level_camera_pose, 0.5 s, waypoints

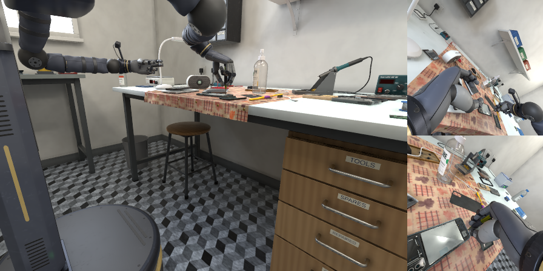R 88 39 869, 15 99 1, 99 -15 -8, 3, tips 15 37 123, 24 55 125, 6 55 125, -10 41 62, -21 39 56. L -229 -49 1072, 85 0 -53, -53 0 -85, 35, tips 15 -22 124, 24 -72 125, 6 -72 125, -10 -40 66, -22 -39 59. Base. Camera 856, 0 29 96, 100 0 0
R522510467515599501599485492003t500500500i500500500m500500500r500500500l500500500 L443488518585500447447500415035t500500500i500500500m500500500r500500500l500500500 B500500500

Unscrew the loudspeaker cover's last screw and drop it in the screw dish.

R522512467514599503598486515000t501512496i498493498m500494497r500501496l500501496 Ll500500499
